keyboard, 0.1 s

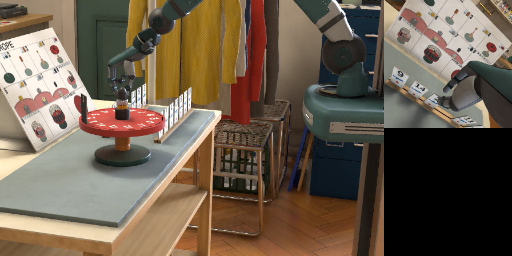R -194 426 1798, -1 100 -6, -95 1 31, 5, tips 15 33 125, 16 61 126, 6 44 74. Camera 541, 1 28 96, 100 -2 0

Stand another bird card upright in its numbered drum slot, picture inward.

> w1 x1
